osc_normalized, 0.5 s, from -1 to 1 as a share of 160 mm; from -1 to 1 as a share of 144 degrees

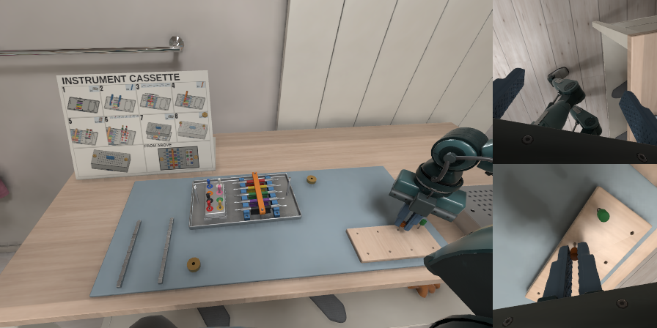R 273 -475 871, 0 0 -100, -86 -51 0, 9. L 287 423 982, 0 1 -100, 79 -62 0, 110. Base. Camera 109 -30 1310, 71 -27 -65, -35 -94 0

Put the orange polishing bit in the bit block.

[0.167, 0.249, 0.245, 0.000, -0.001, 0.029, 1.00, 0.000, 0.000, 0.000, 0.000, 0.000, 0.000, -1.00, 0.000, 0.000, 0.000]
